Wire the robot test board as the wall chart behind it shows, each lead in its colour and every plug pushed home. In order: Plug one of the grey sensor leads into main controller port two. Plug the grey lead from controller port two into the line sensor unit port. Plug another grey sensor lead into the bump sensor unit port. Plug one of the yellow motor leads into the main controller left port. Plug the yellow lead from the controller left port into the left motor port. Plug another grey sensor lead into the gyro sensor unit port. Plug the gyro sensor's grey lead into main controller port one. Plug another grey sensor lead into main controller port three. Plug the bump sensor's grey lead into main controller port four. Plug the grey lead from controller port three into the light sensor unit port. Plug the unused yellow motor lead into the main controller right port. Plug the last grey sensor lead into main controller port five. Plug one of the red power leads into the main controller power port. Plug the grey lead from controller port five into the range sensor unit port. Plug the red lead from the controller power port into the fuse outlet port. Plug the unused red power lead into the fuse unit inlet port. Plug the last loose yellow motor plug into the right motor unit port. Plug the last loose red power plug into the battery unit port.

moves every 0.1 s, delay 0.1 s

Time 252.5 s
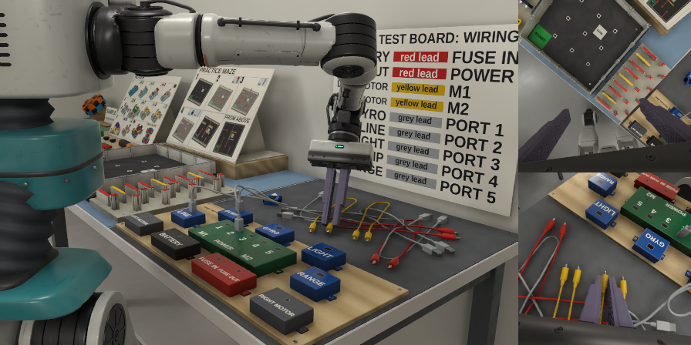C515 R535590477481586452407500536010e534501442 L410515540500600500600500497128e342459511

R491466498501489508500
R486465496501482512500
R482468495502478515500
R480473494502476518500
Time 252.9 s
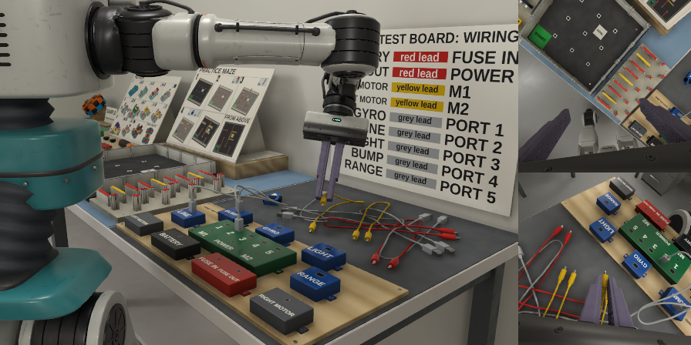C515 R530574476480585451402486516010e534502437 L410514540500600500600500497128e342459511

R479476494503475519500
R478481494504474520500e500495499 Le500500500
R477486494504473522500e500491501
R475490493505470524500e500492502 Le499498500
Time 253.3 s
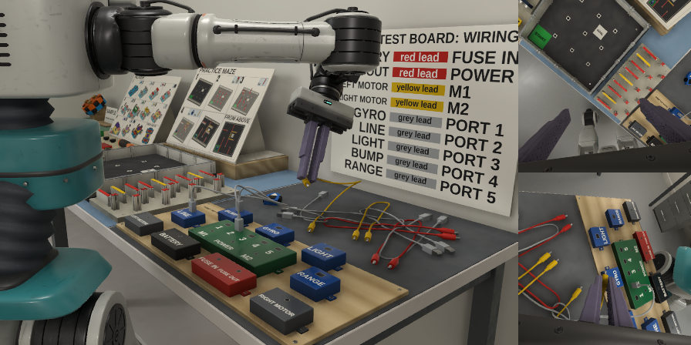C515 R520564473476581447412459476010e534501435 L410514540500600500600500497128e342459511

R471495493507466527500
R468498492508464530500
R468498493509464532500
R468499492509465533500
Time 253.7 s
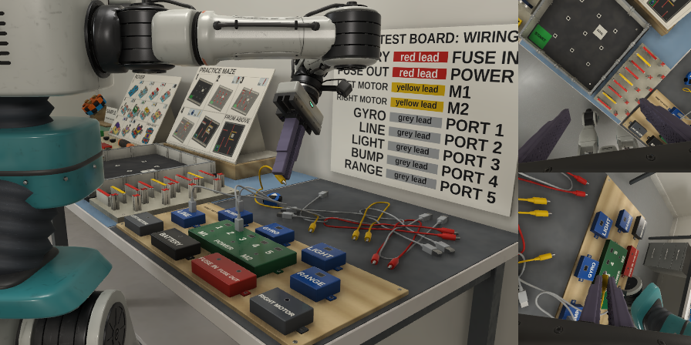C515 R509562471473577442452437439010e534499436 L410515540500600500600500497128e342458511

R468499492510466534500
R469499492510466534500
R469499492511467534500
R468499492512468535500
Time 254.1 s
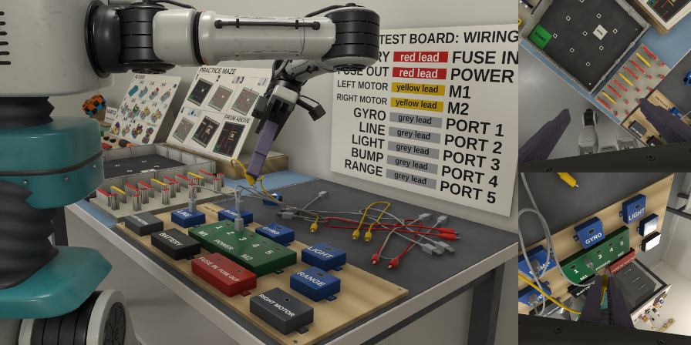C515 R493561467467570436533445423010e534499438 L410514540500600500600500497128e342458511

R469501492512470535500
R473506493511474531500
R478514495509479525500
R484520496507485518500
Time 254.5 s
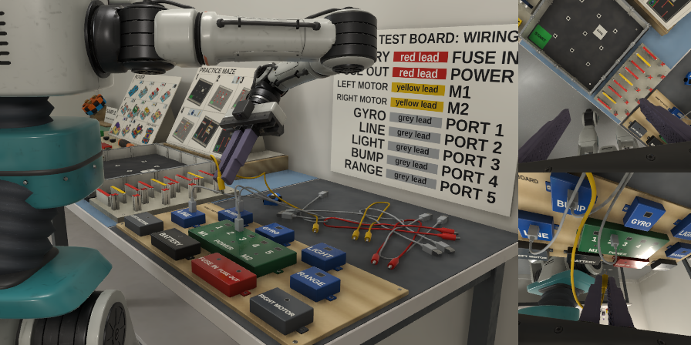C515 R481562463463564433578481440010e534500442 L410514540500600500600500497128e342458511

R491524498504492511500
R497522499502497505500
R500515500
R500508500
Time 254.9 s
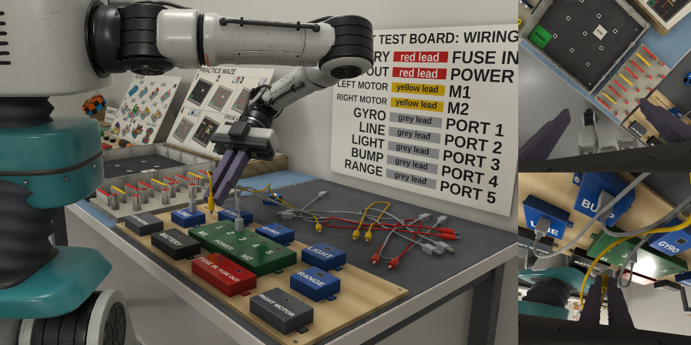C515 R477573462461561431588501452010e534502447 L410515540500600500600500497128e342458511

hold
hold
hold
hold
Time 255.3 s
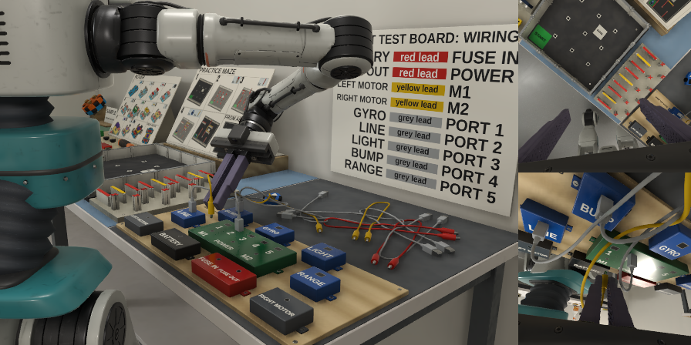C515 R477574462462562431588501452010e534502447 L410514540500600500600500497128e342458511

hold
hold
hold
hold
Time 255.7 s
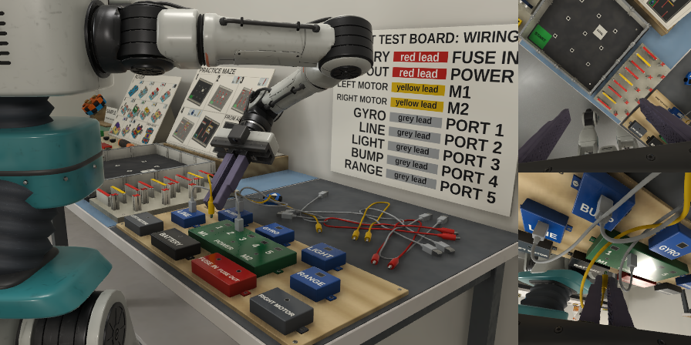C515 R477574462462562431588501452010e534502447 L410514540500600500600500497128e342458512

hold
hold
hold
hold
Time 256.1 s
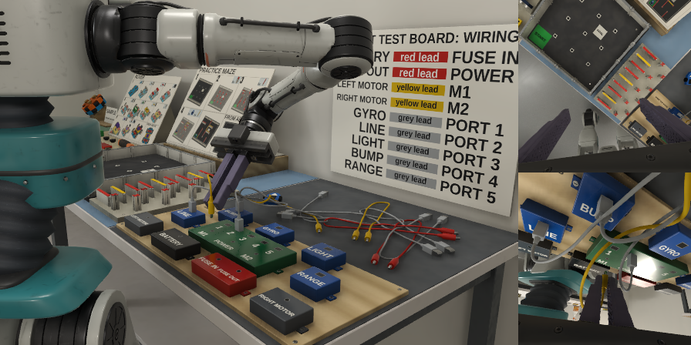C515 R477574462462562431588501452010e534502447 L410514540500600500600500497128e342458511

hold
hold
hold
R501506501
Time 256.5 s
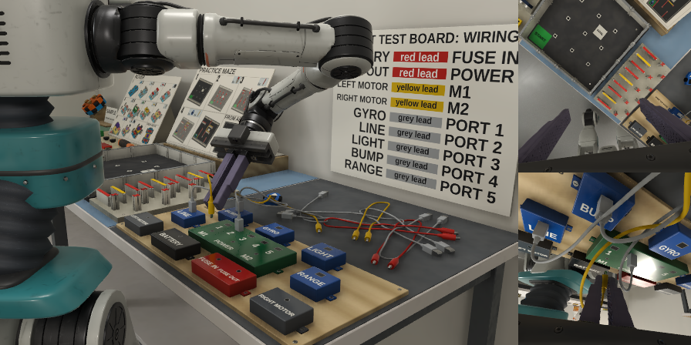C515 R477574462462562431588501452010e534502447 L410514540500600500600500497128e342458511

R501511502500499500500
R501513501
R500512500500500499500
R500510500
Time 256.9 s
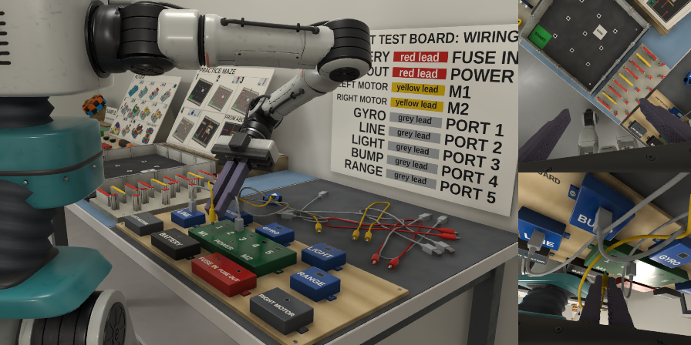C515 R477578463462561431588500452010e533503449 L410515540500600500600500497128e342458511

R500509500
R500509501
R500509500
R499509500
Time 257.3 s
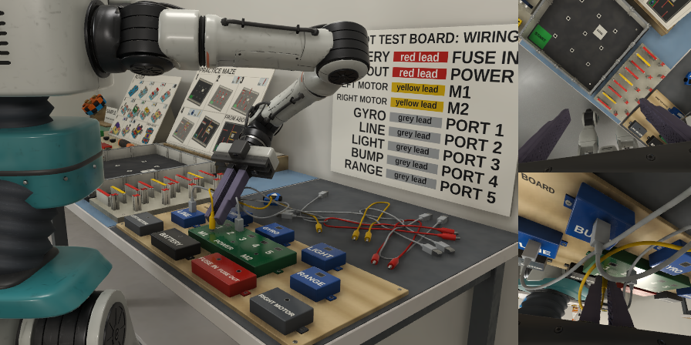C515 R477582463462561430588500452010e533505451 L410514540500600500600500497128e342458511

R500510500
R500510501
R500509501
hold
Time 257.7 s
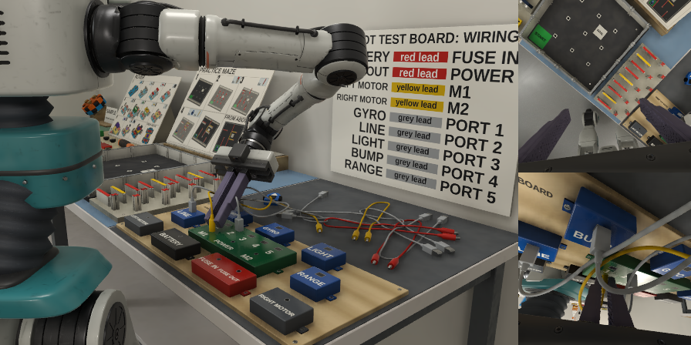C515 R477583463462560429588500453010e533505453 L410514540500600500600500497128e342458512

hold
hold
hold
R501505501
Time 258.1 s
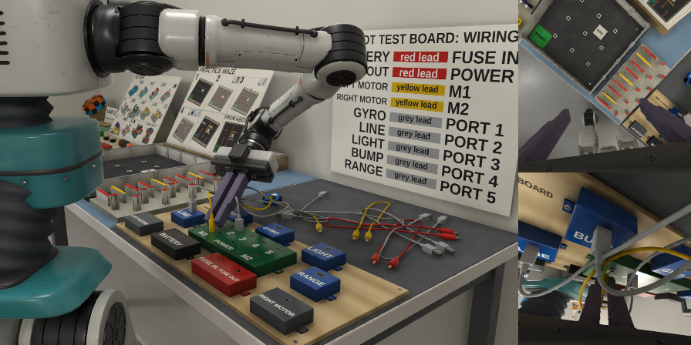C515 R477583463462559429588500453010e533506453 L410515540500600500600500497128e342458512

R501502500
R501500501
R501498501
hold
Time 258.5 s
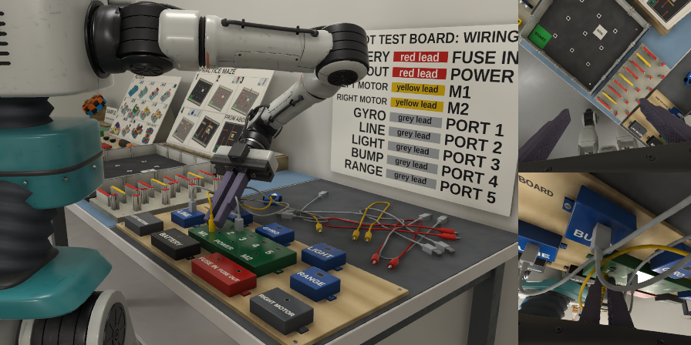C515 R477583463462561431588500452010e533505452 L410515540500600500600500497128e342458511

hold
R501500501
R501501501500500500511
hold
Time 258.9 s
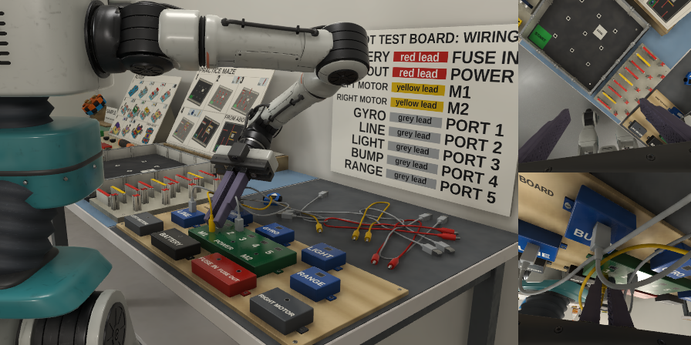C515 R477583463462562431588500452010e533505451 L410514540500600500600500497128e342458511

hold
hold
hold
hold
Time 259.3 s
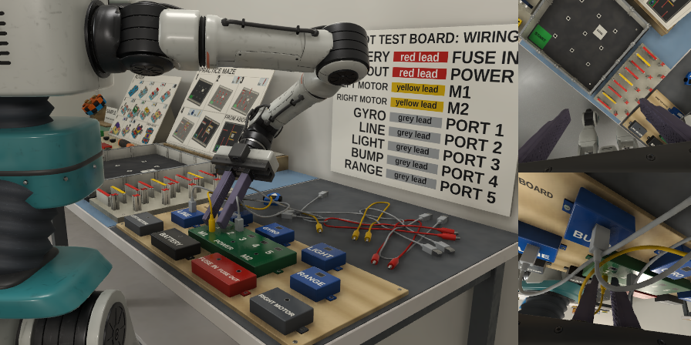C515 R477583463462562431588500452021e533505451 L410514540500600500600500497128e342458511

hold
R501497503
R504493508
R508486515
R511478520499500499500
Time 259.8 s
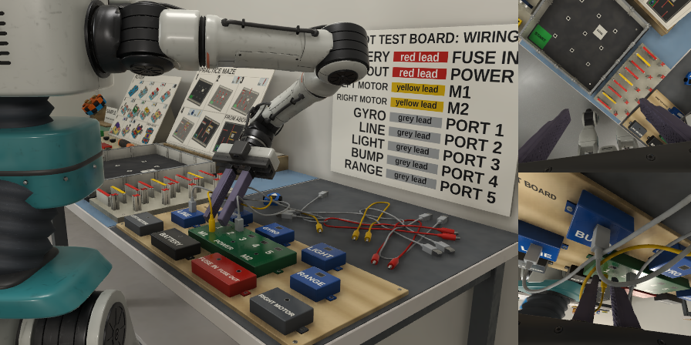C515 R478582465462562431588500452021e533505452 L410514540500600500600500497128e342458511

R514471519497503495500
R516467515495507490500
R517467509493512482500
R519472505490515476500
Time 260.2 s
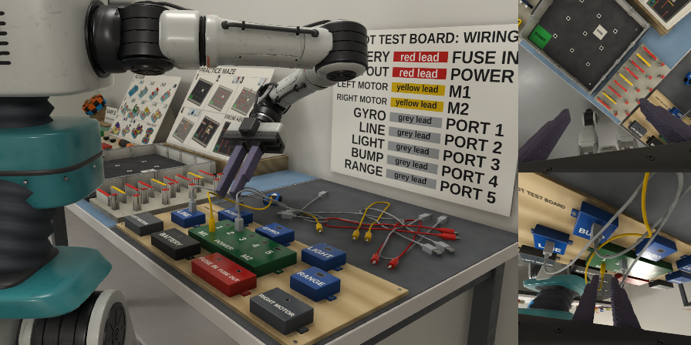C515 R484570473463562431585491447021e533503453 L410515540500600500600500497128e342458511

R517483503490515477500
R515493503492514480500
R514497502493513481500
R514498502493513480500
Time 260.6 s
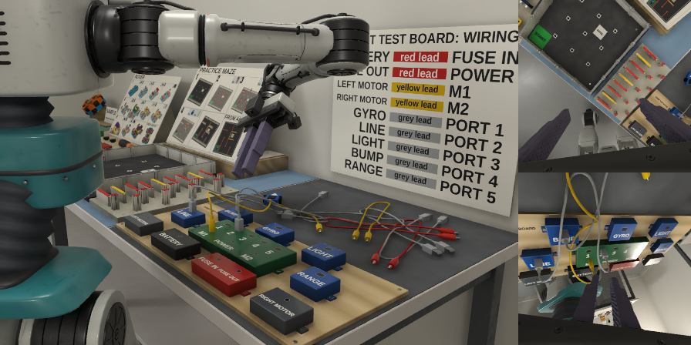C515 R491561475469565430562458434021e533502451 L410514540500600500600500497128e342458511

R516499503493514478500e500491504 Le500500499
R518500503493516475500e499486505 Le500501499
R522500504492520470500e499484505 Le501501500
R527500504491525464500e498485505
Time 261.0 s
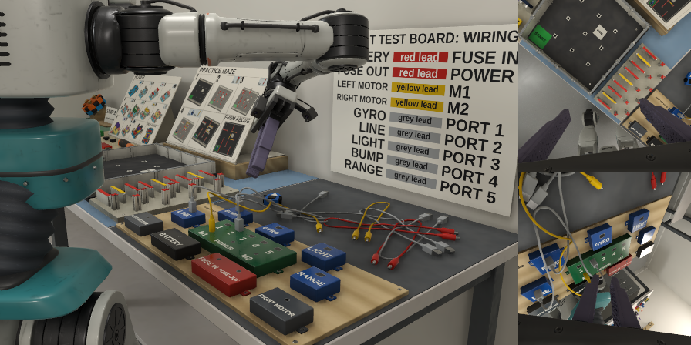C515 R497561476475566429532436430021e533499453 L410515540500600500600500497128e342459511

R528500504492526462500e498487504
R527500504493527462500e498488505
R527500505494528461500e498489505
R528501505495528461500e498491505
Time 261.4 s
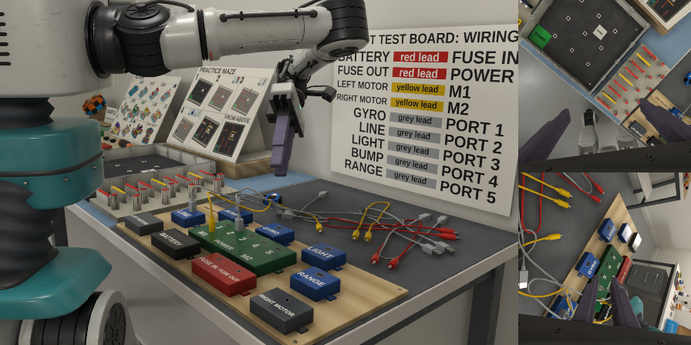C515 R508561477484568429473427437021e532493455 L410515540500600500600500497128e342458511

R528503505496527462500
R527508504498526463500e499501505
R525515504499525464500e500508505
R521522504500521470500e500511506
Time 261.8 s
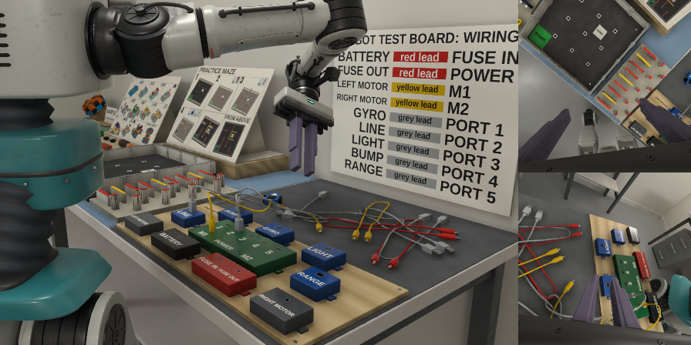C515 R520562479494570429416458466021e532491457 L410514540500600500600500497128e342459511

R516527502501516478500e500511507
R510527502501510487500e499508507
R505523501501505493500e499506506
R501515501e500507503
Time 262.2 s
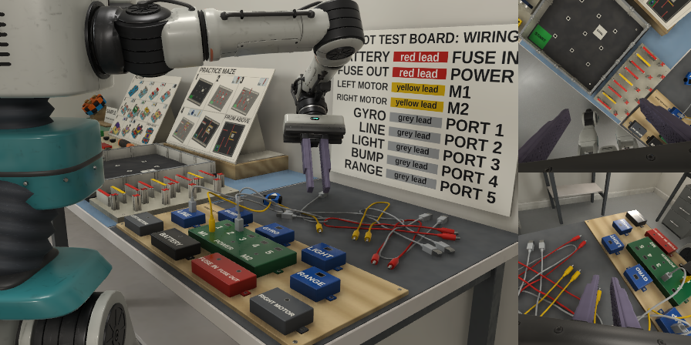C515 R529573481501570429400497495021e531495460 L410514540500600500600500497128e342458511

R500508500e500505501
Re500501500
hold
hold
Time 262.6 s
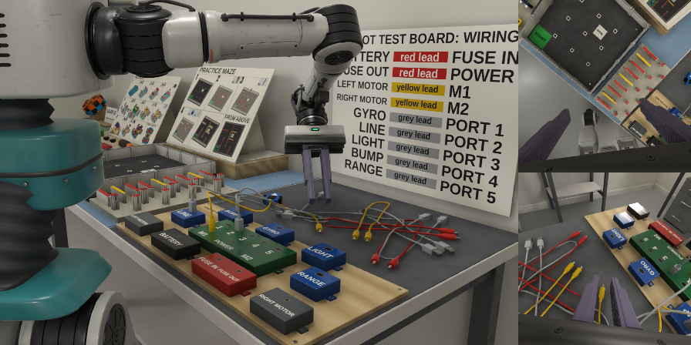C515 R530578481502571429400500497021e531497461 L410515540500600500600500497128e342459511

hold
R500503500501501500500
R500508500502503500500
R500514499503504500500
R500519499504504500500
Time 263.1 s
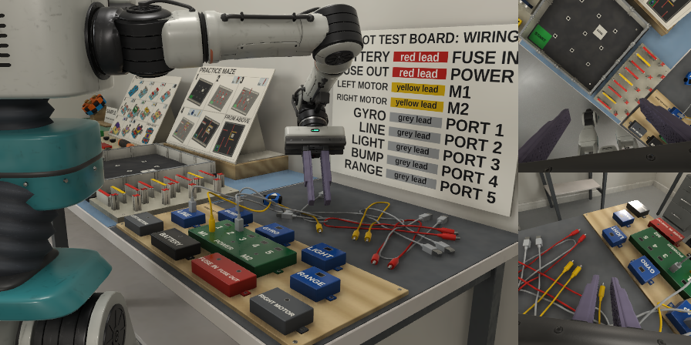C515 R529579481501572430400500499021e531497461 L410514540500600500600500497128e342459511

R500521500503503500500e500508499 Le500499500
R500521500
R500517500
R500512501
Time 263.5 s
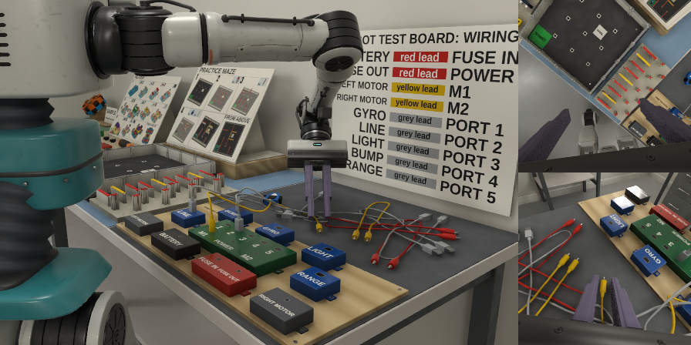C515 R529588481498574433400500503021e531500461 L410514540500600500600500497128e342458511

R500506500
R500502500
hold
R500500500500500500479
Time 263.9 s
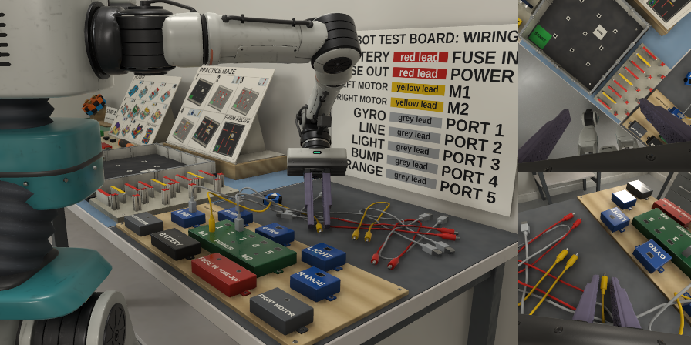C515 R529592481498574433400500503021e531501463 L410514540500600500600500497128e342458511

hold
hold
hold
hold
hold
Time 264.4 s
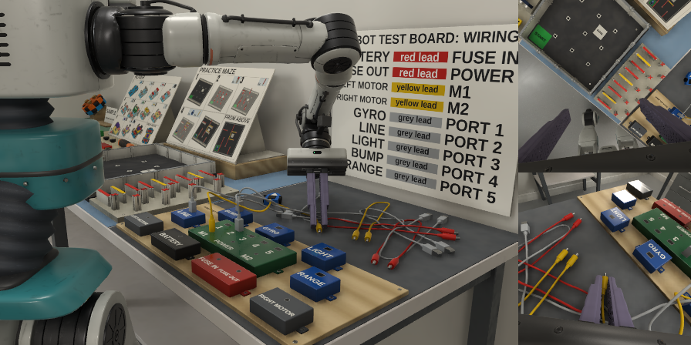C515 R529592481498574433400500503010e531501463 L410514540500600500600500497128e342458511

R500495500
R500490500
R499481500501500501500
R495473500501498503500
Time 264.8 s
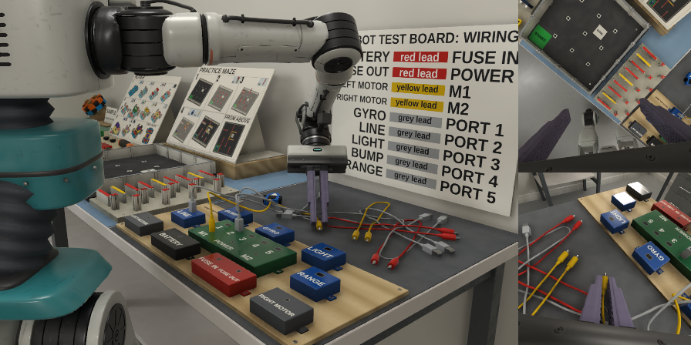C515 R529589481498575433400500503010e531500461 L410515540500600500600500497128e342458511

R486469499502495509500
R476467500503491515500
R464466500506487523500
R453466500509482529500
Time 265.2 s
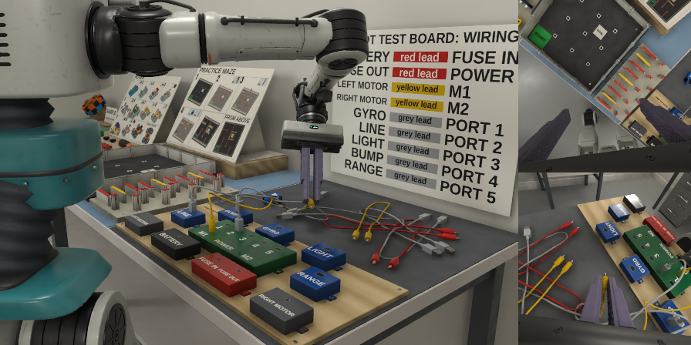C515 R523576481493577436401487495010e533499453 L410515540500600500600500497128e342458511

R447471500512479532500
R444477500514478534500
R442486500516478534500
R441494501519477532500
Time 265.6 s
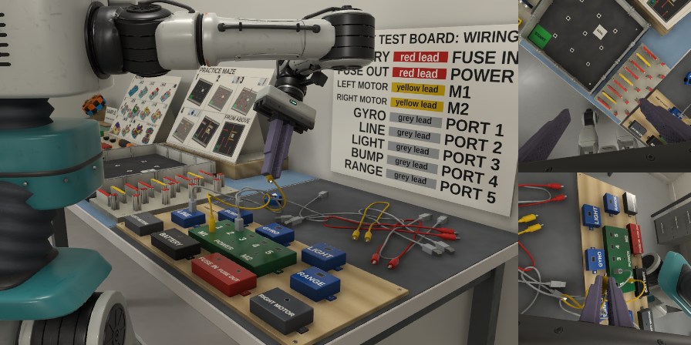C515 R501563481475580446424449460010e534500444 L410515540500600500600500497128e342458511

R441499502522477531500
R442500502523478530500
R442500502525478528500
R443500502528478526500e498505489
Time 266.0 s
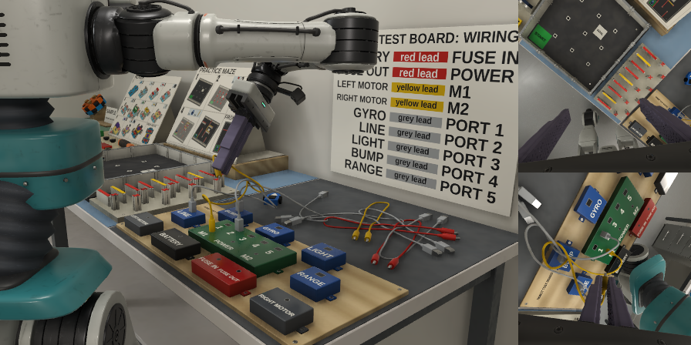C515 R475562481455579459472444422010e534501439 L410514540500600500600500497128e342458511

R445502502529480524500e498506490
R449505502528482521500e498505493
R458512502523485516500
R469520502518489512500
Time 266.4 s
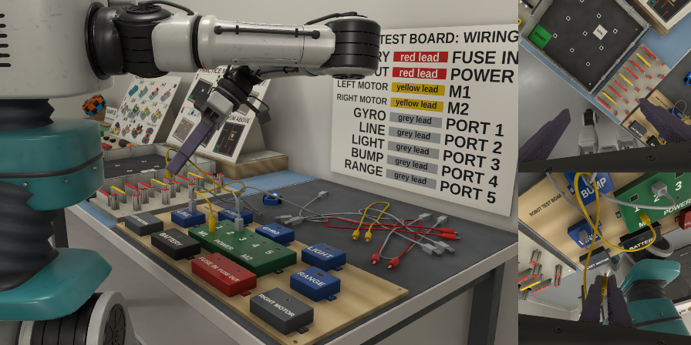C515 R451562481439575474515479403010e534503436 L410514540500600500600500497128e342459511

R482524501511494507500
R492523501506498503500
R497517501
R499510501
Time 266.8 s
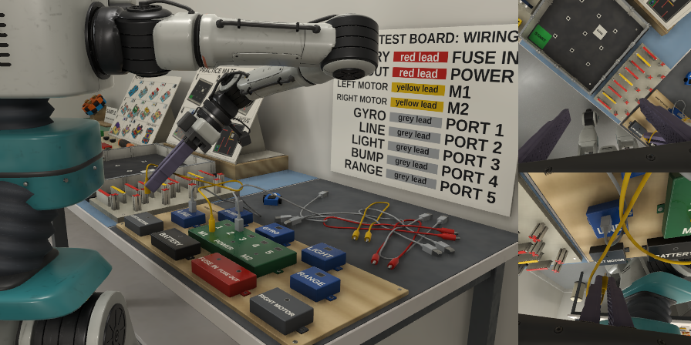C515 R442572482432571480528500404010e534502439 L410514540500600500600500497128e342459511

R500505500
hold
hold
hold
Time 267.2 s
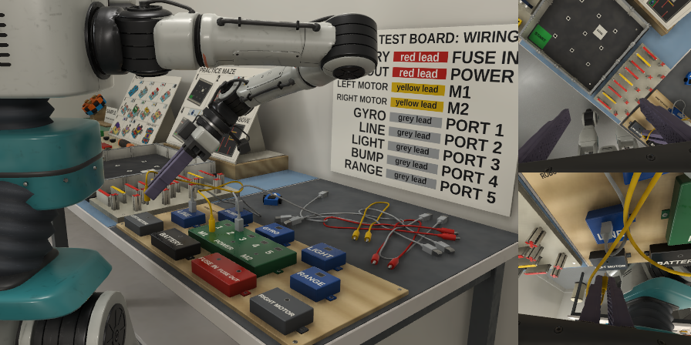C515 R442575482432571481527500404010e534502440 L410514540500600500600500497128e342459511

R500506500500499500500
R500512499
R500513500
R500512500500500500500
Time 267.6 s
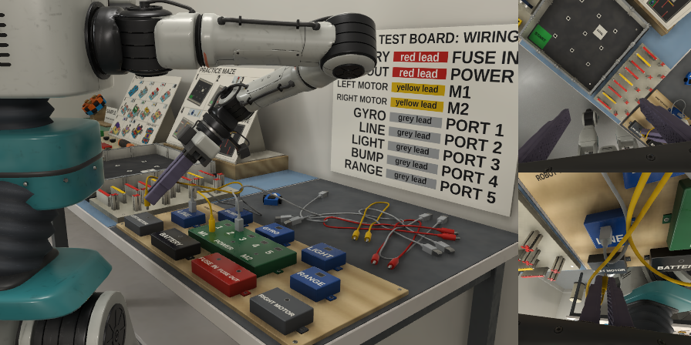C515 R442578482432571480528500404010e534502442 L410515540500600500600500497128e342459511

R500511500
R501509500
R500509500
R500509500500500500500
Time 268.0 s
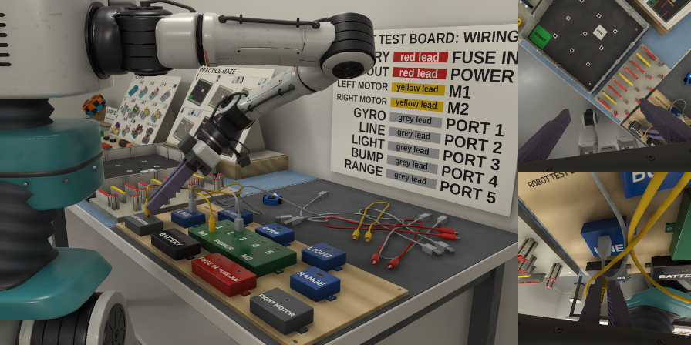C515 R442582482432571480528500404010e534502445 L410514540500600500600500497128e342458511

R500509500
R501511500
R501512500
R501510500
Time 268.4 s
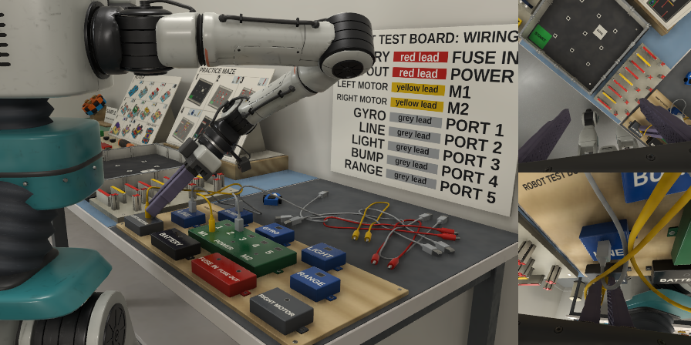C515 R442584481431569480528500404010e534502446 L410515540500600500600500497128e342458511

hold
hold
R501506500
R501502500
R500500500
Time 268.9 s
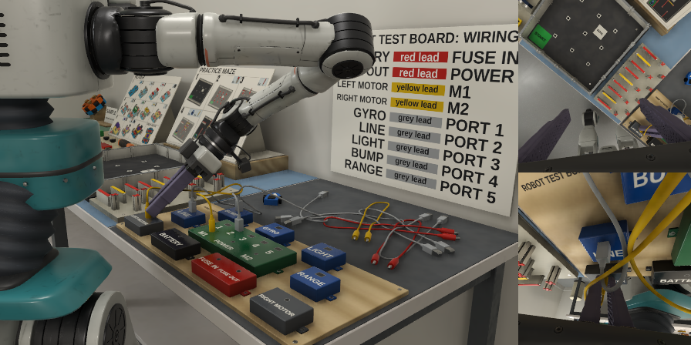C515 R442584481431569480528500404010e534502446 L410515540500600500600500497128e342459511

R500498500
hold
hold
R500500500
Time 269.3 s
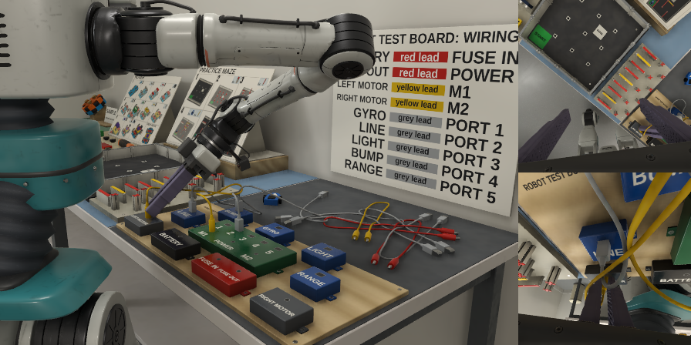C515 R442584481432571480528500404010e534502446 L410514540500600500600500497128e342459511

R500501500500500500511
hold
hold
hold
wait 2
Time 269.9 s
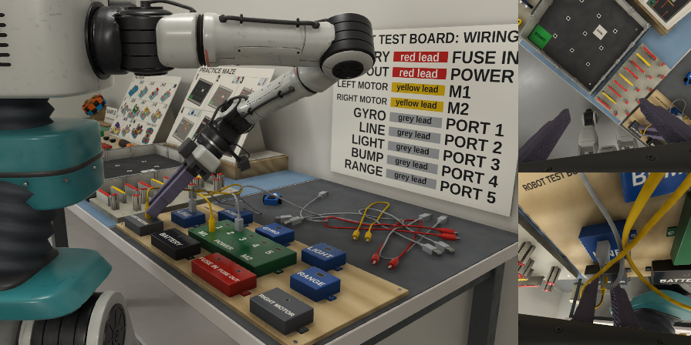C515 R442584481432571480528500404021e534502446 L410514540500600500600500497128e342458511

R501500501
R504497502
R507492503
R514485504
R520477505499501500500
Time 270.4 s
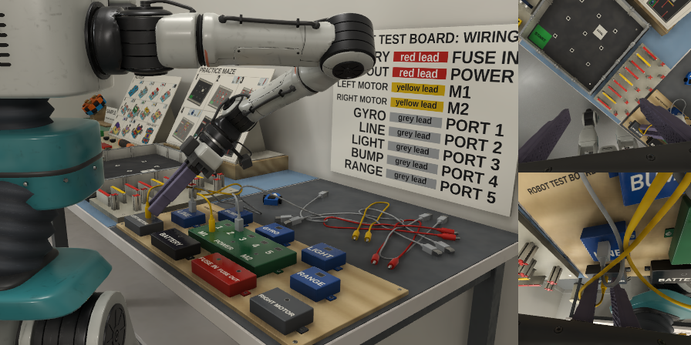C515 R444582482432571480528500404021e534502444 L410514540500600500600500497128e342459511

R522469506496504499500
R523465506491507498500
R524468505485513496500
R525473503479520494500
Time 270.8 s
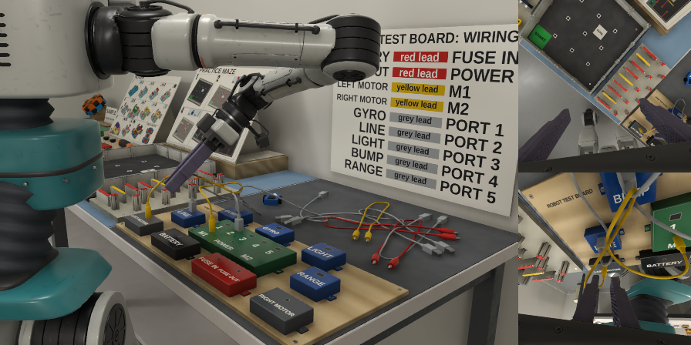C515 R453570484432571480522494403021e534503434 L410514540500600500600500497128e342459511

R528483503473526492500
R532491504469529491500
R534497504468530490500
R534500503468531489500
